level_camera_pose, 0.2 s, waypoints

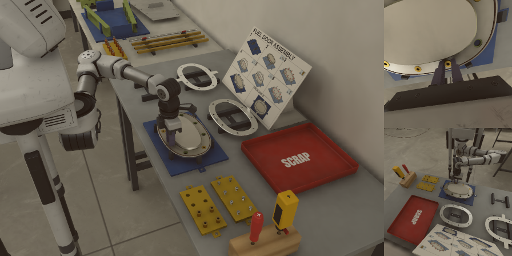R -72 883 1044, 0 100 0, 40 0 -91, 16. Base. Camera 1788, 1 62 79, 100 -1 0
R482721511500600500540500409016 B500500500

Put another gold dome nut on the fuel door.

R482721511500600500540500409031
